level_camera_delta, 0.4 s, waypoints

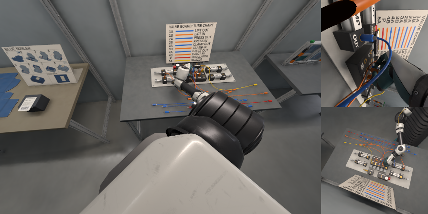R 248 627 671, 74 64 21, -27 0 96, 2, tips 16 34 106, 18 57 109, 6 45 63, -10 43 56, -22 42 51. Base. Head -45 60. Camera 695, 0 87 50, 100 0 0

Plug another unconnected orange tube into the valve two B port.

R501493499499500500498t502511495i502489494m500500500r500499500l500500501 B500500500
